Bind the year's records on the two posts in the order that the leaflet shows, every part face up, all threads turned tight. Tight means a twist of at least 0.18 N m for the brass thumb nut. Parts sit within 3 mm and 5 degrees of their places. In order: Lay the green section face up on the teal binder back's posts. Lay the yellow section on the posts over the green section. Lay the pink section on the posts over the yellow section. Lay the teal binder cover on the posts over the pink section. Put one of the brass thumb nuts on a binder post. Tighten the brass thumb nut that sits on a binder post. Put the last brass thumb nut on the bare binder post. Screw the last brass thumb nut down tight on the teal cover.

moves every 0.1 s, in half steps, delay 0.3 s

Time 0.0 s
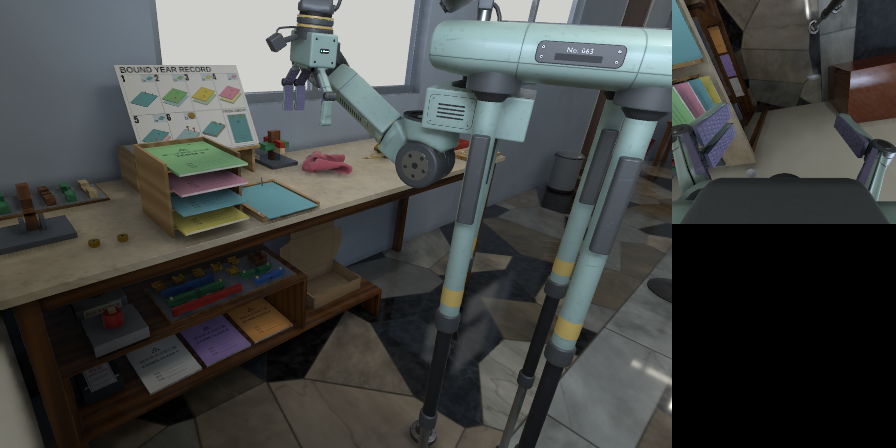C526 R491541447496600501550503414120e494522526

hold
B498501500
B492505499
B484510499
B476515498
B468520498
B461524497
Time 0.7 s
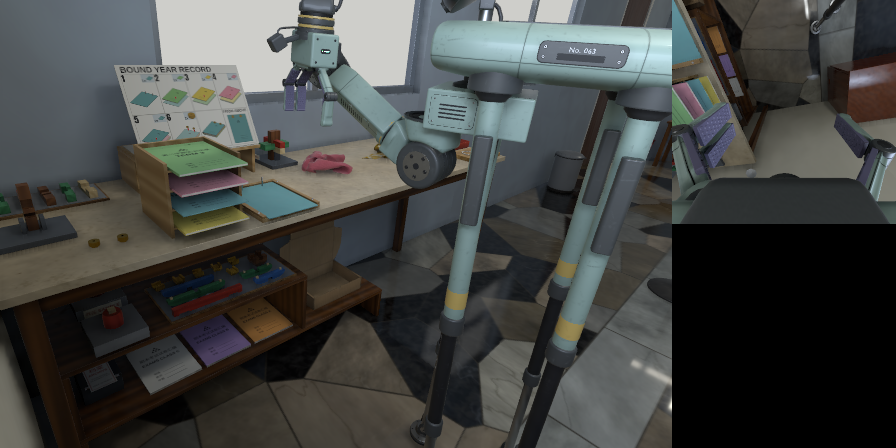C526 R491542445496600501550503414120e494522525

B455528496
B450532495
B446535495
B443536496
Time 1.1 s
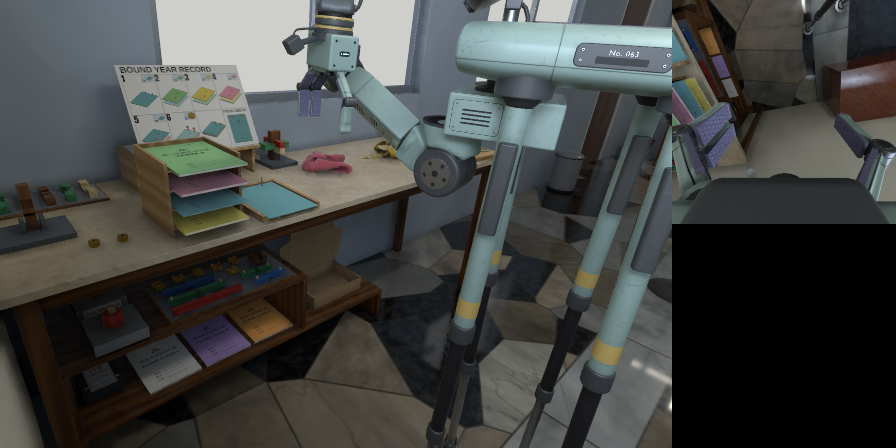C526 R500542432496600501550503413120e503522513

B440537496
B439538495
B440538495
B441537495
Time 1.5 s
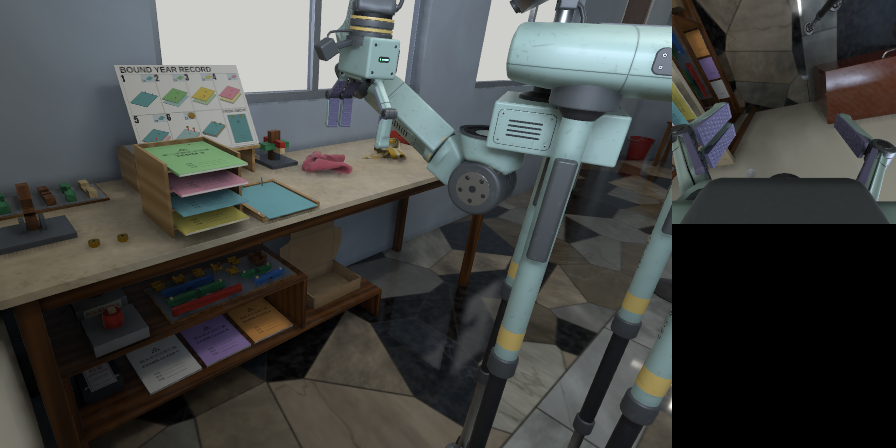C526 R514542410496600501548503413120e517522493

B443536495
B446534495
B450531496
B456527497
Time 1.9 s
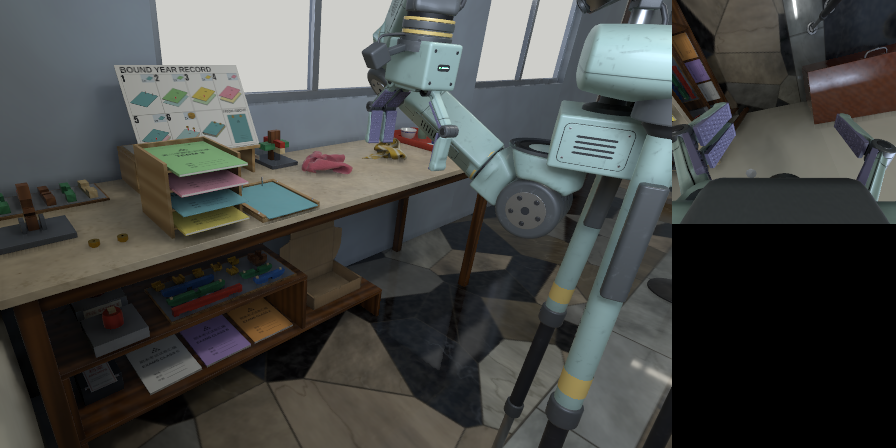C526 R530542386496600501547503412120e534522468

B462524497
B469520497
B476515498
B484509499
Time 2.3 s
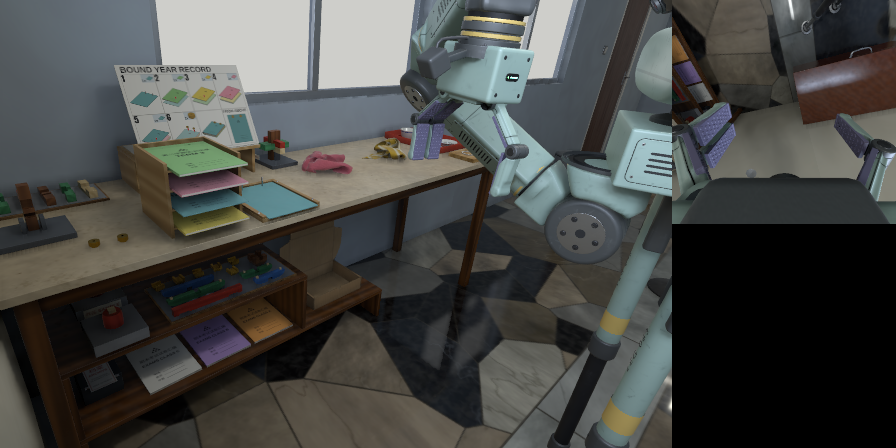C526 R542541367496600502546503411120e547522448

B492505499
hold
hold
hold
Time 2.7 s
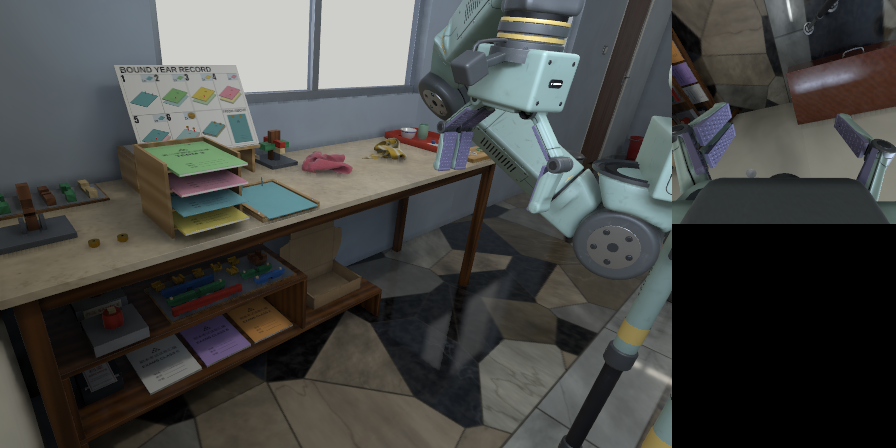C526 R547541358496600502546503411120e554522438

hold
hold
hold
hold
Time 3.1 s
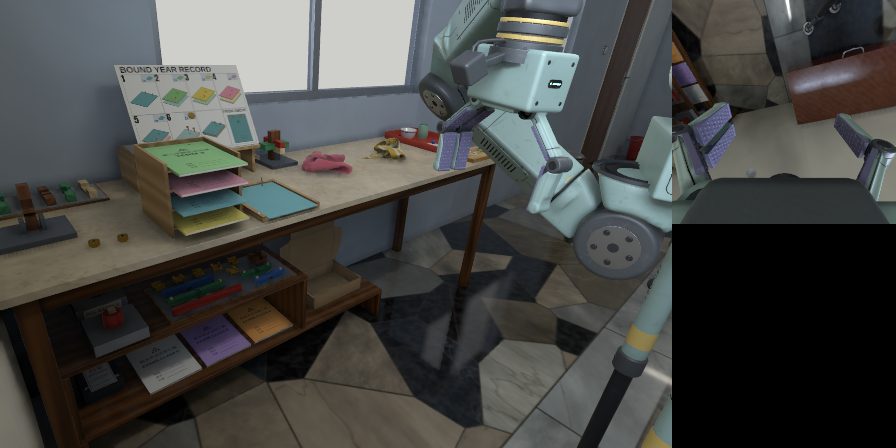C526 R547541358496600501545503411120e554522437

hold
R497502497496500499500
R491504494491502496500e501508509
R485506490487504495500e503510514
R477508487482504491500e503514519
R471508482476504490500e504520523
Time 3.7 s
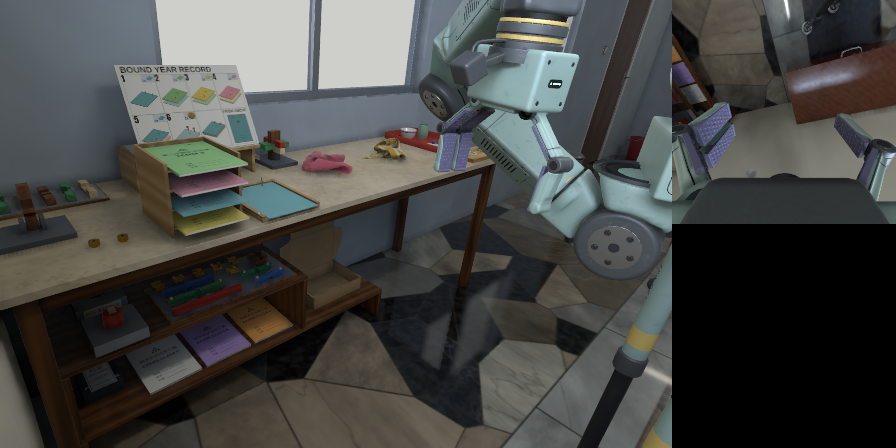C526 R547542358496600500545501411120e554523437

R464506481470506490500e507524531
R454506480463510490500e509530536
R443502481459512490500e510534539
R429498484454516490500e513538542
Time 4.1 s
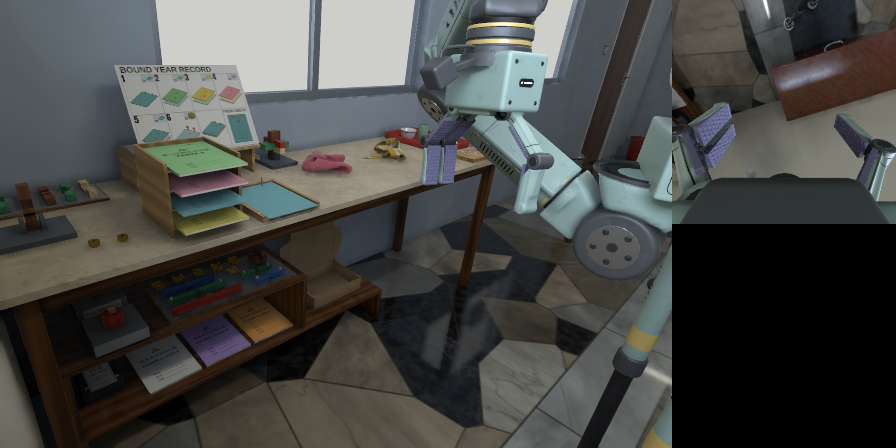C526 R541543355502599485542486410120e555526441

R416494490449520493500e517544548
R403490500445524497500e523546550
R386484515442528500500e528554554
R368478533439534506500e534556555
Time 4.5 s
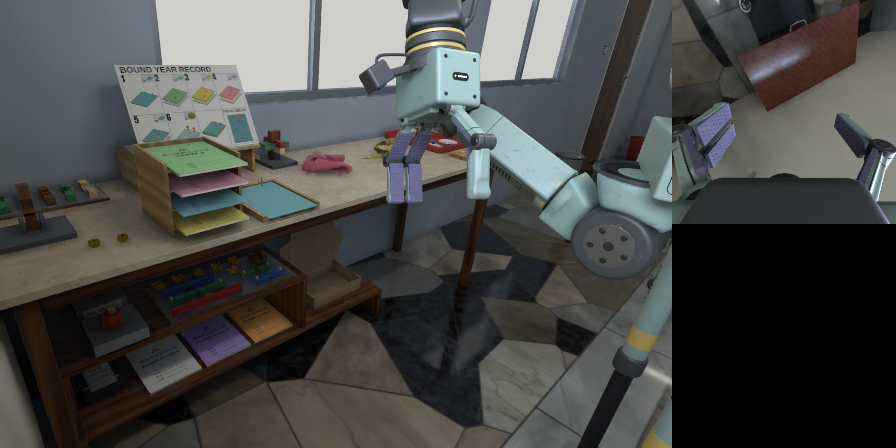C526 R528543351507589456531456416120e557532448

R354478558438540510500e539558554
R347478587439546512500e545562555
R337482622441554517500e551568555
R335488658444562521500e556570553
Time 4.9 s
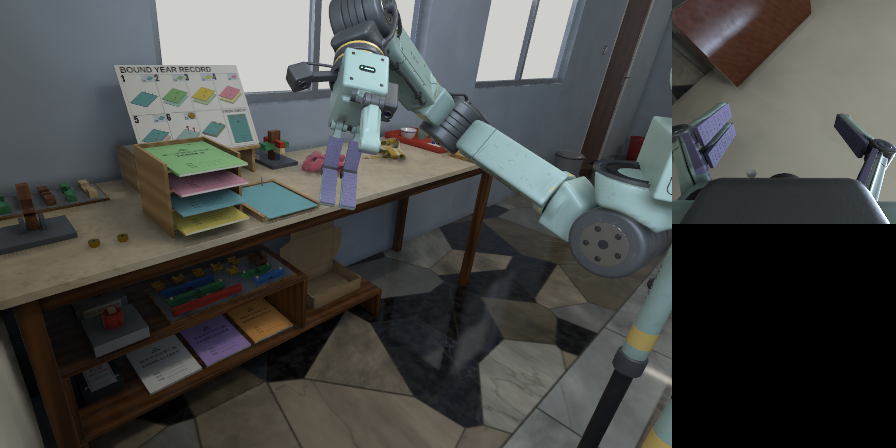C526 R504540355493564423516425436120e562543459

R343498687448566522500e559566545
R360506704452570524500e560562539
R379510699457570526500e550560531
R407504663464562524500e536546519
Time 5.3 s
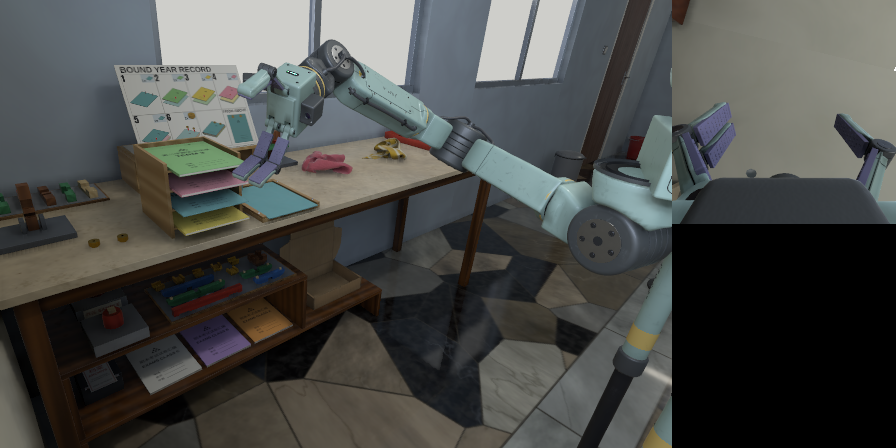C526 R471537382456526414508406467120e571556469

R425500623470556522500e516532509
R438498591471552519500e503516503
R446498575474550517500
R455510570477550514500
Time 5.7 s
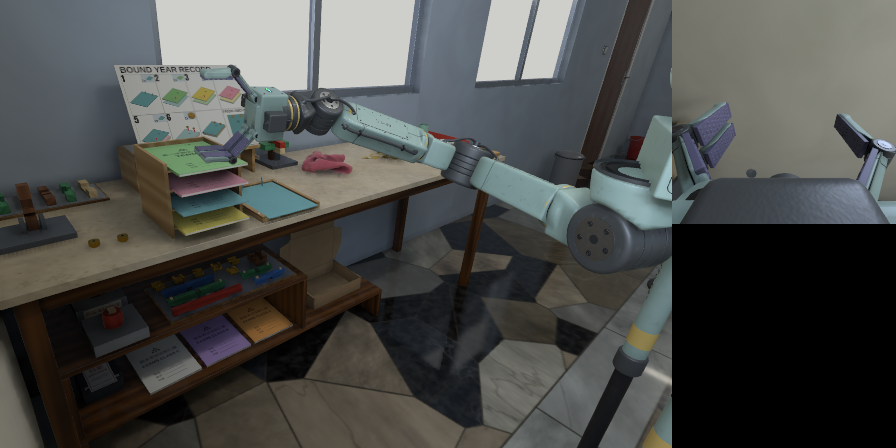C526 R447538419420494440515402491120e580568475

R461520575478550511500
R471532579481550505500e490510494
R481542579483552500500e488518493
R491554576484550496500e488512493
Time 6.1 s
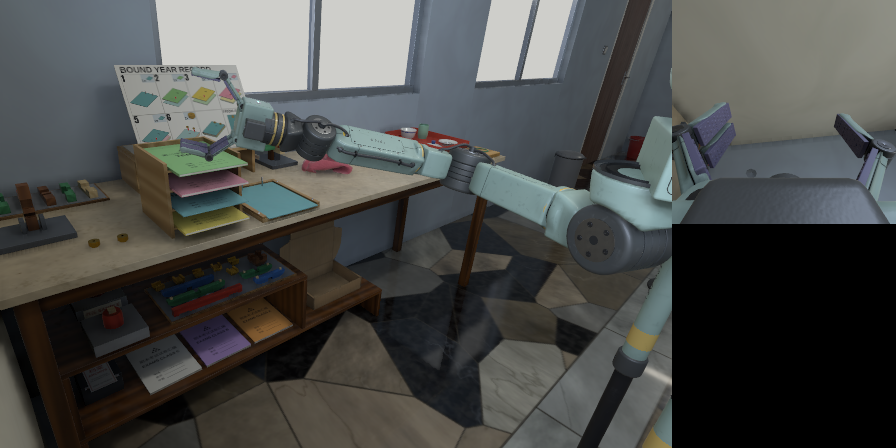C526 R436539436407476474525403501120e580571475

R501560574487550495500
R507562568490548492500
R514566562491548490500
R521566556492544488500
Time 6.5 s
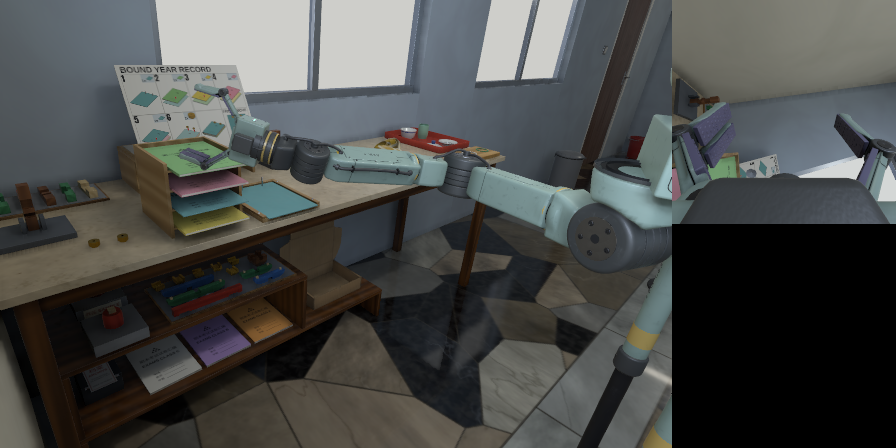C526 R433549453404475511526403503120e578574474

R526566549493540486500e488504493
R530562542495538485500e491496496
R533556535498534484500e490500494
R533552530497532486500e490506494
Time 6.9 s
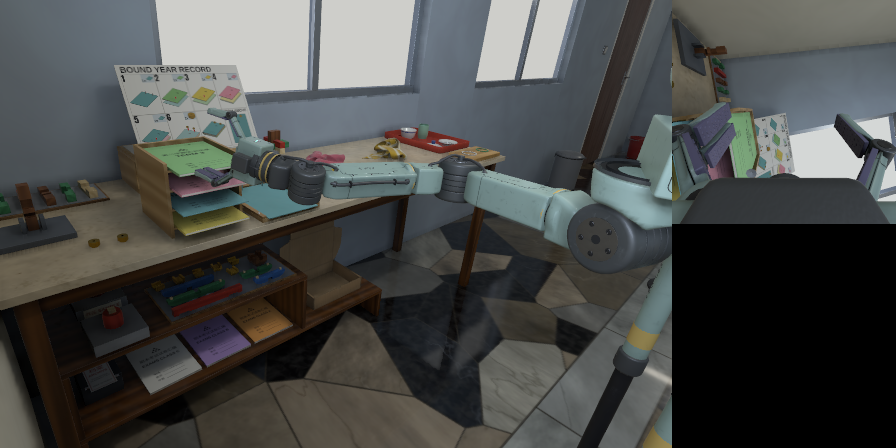C526 R436562466411483543519402501120e575576472

R533546526497528486500e490502494
R531544519499524487500e491504494
R526534515498520488500e493500495
R522526511499516491500
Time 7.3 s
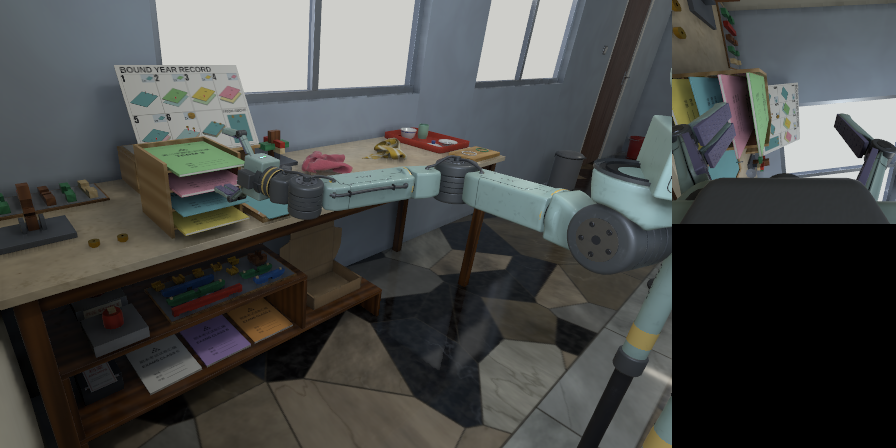C526 R443574473422493563509400500120e574577472

R518520509499512493500
R512514507500508496500
hold
R502502501500502500500
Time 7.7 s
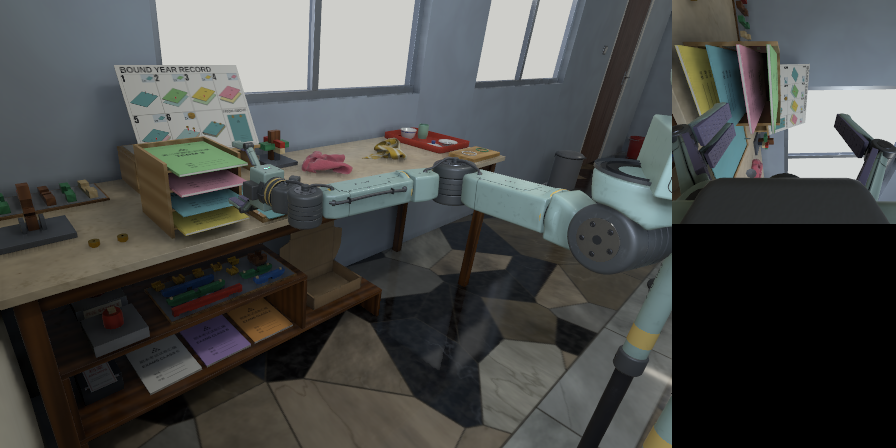C526 R449581477431499572501400500120e573577471

hold
hold
R492502510500500500460
R481506520500500500460
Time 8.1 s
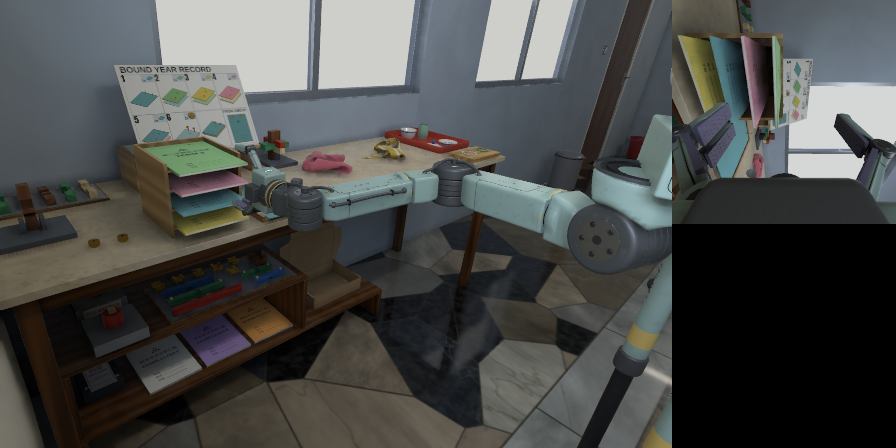C526 R450582477433500574500400500120e573578471

R476508527500500500460
R476508527500500500460
R476508527500500500460
R476508527500500500460e488498493
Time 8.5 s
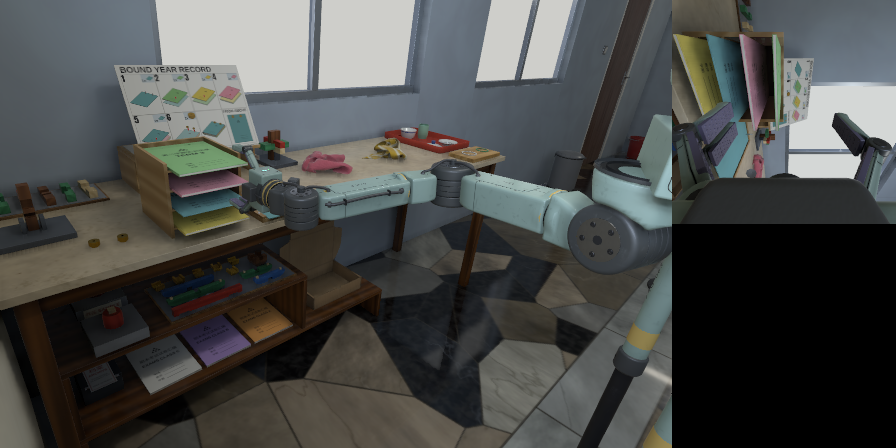C526 R448583480433500574500400500113e572578470

R475508529500500500460e490496494
R475506529500500500460e486496492
R473508530500500500460
R470506533500500500460
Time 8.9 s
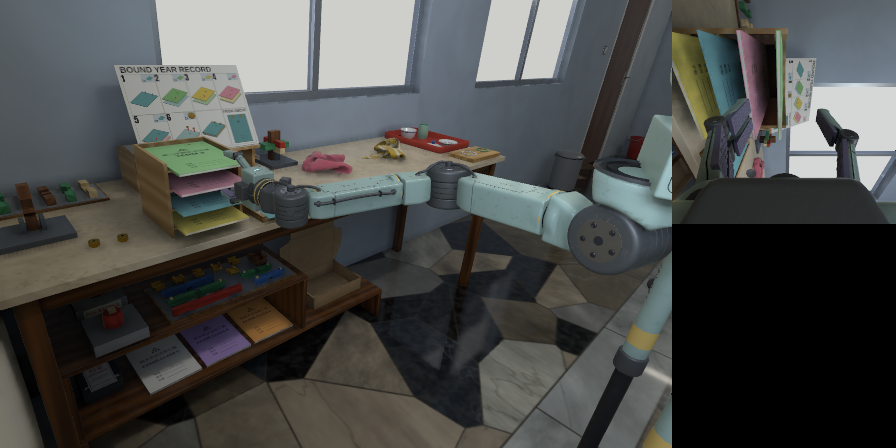C526 R442585486434500575500400500078e569579469

R463504543
R457502547
R462500545
R470500533
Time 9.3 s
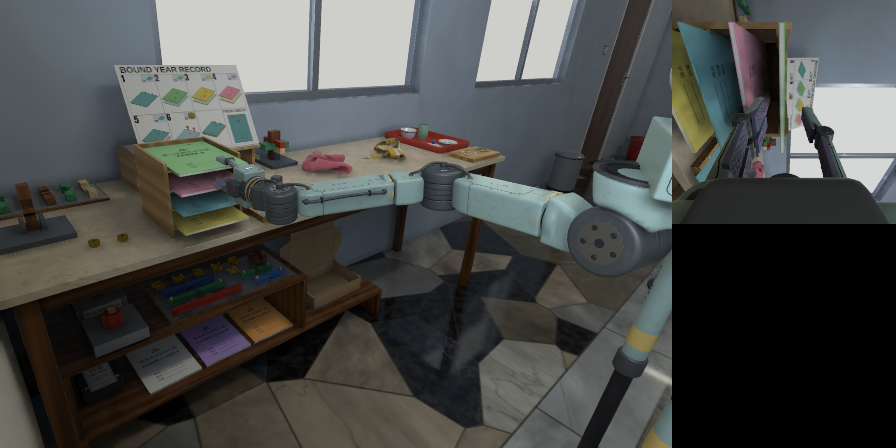C526 R437586492434500575500400500046e566579466

R484500519
hold
hold
hold
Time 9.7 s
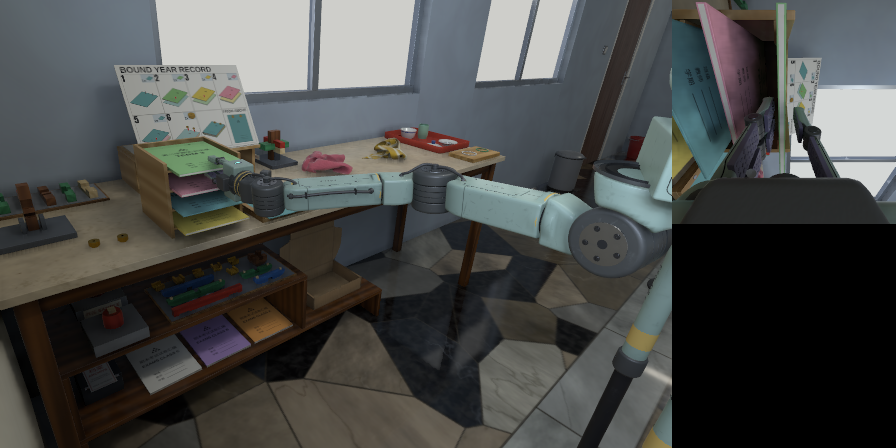C526 R429586501434499575500400500024e560579462

R500500500500500500476
hold
hold
hold
hold
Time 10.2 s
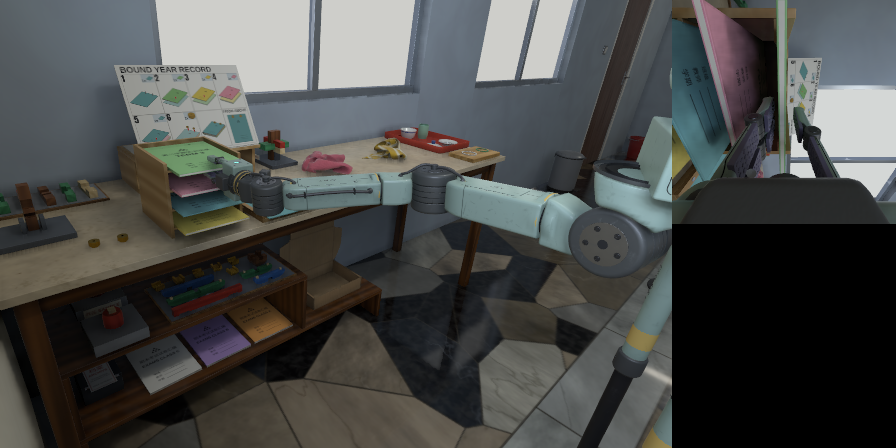C526 R429586502434500575500400500023e559579462

hold
hold
hold
R501496498
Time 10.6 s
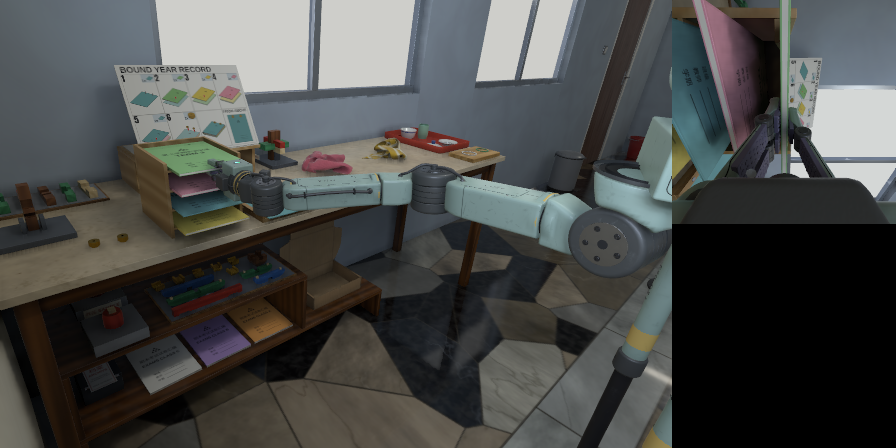C526 R429586502434500575500400500007e559579462

R501482496
R501462496e507476505
R504442495502500501500e506466507
R510434497505500504500e510466508
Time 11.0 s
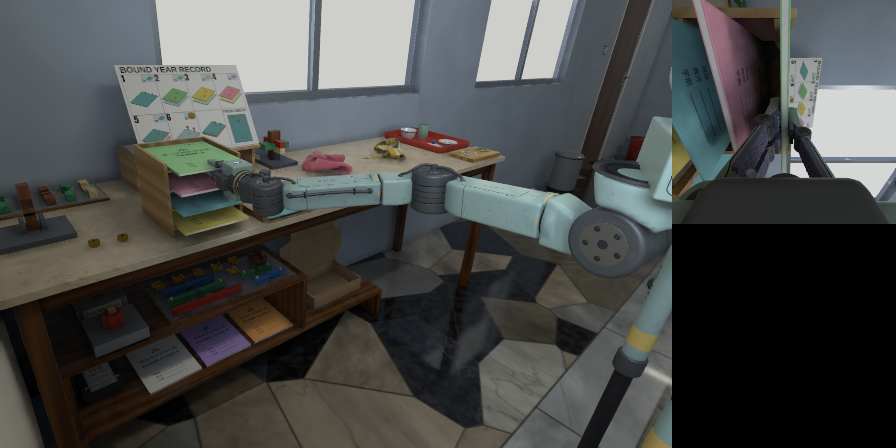C526 R429586501434500575500400500006e559579462

R519444507
R530456523
R547478538
R562492555503500503500
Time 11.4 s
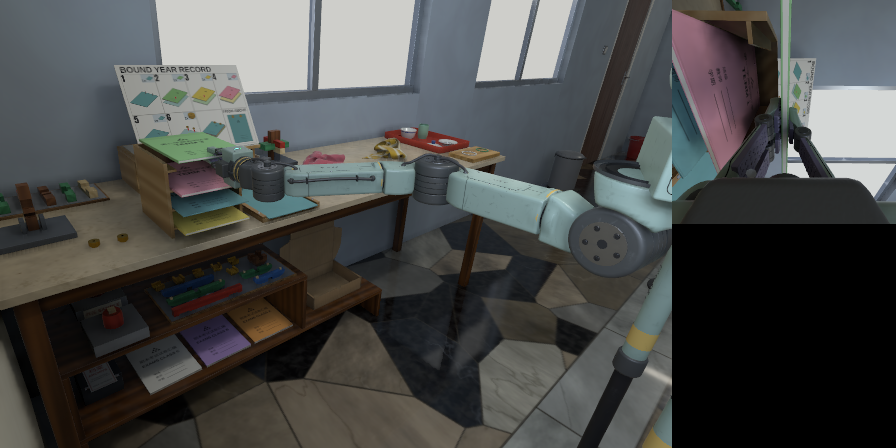C526 R430576500433500575500400500006e561573463

R575498567e573502544
R581498573e580494543
R582498574
R584498575
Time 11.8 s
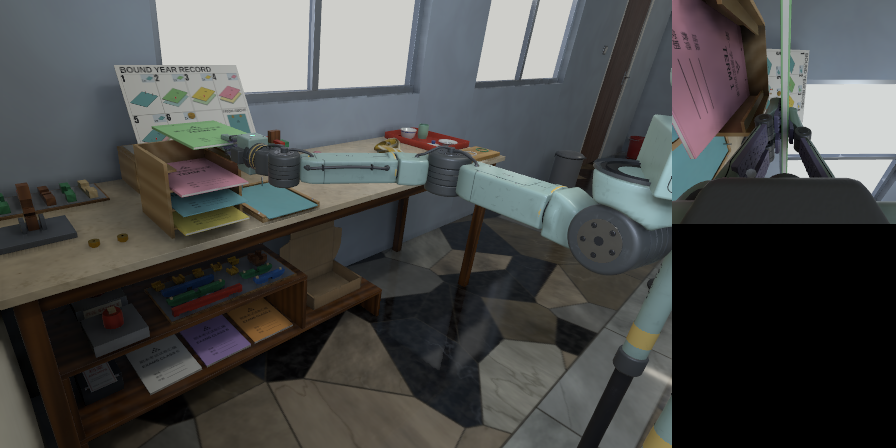C526 R439571508433498574501400499006e570571470

R584500575
R581502571
R577514572500502500500e571506516
R570532567e562512512
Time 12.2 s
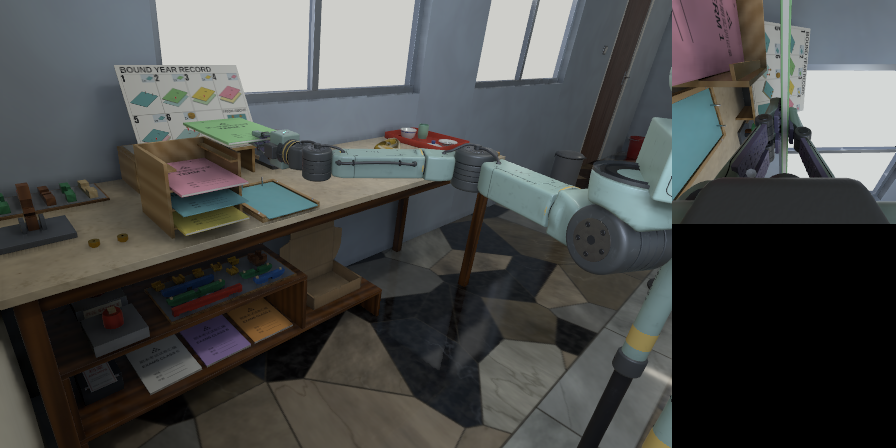C526 R456571523433498574501400499006e588571478

R551562551498502499500
R532592534497502497500
R510604517497500497500
R501610509497500497500e493560491
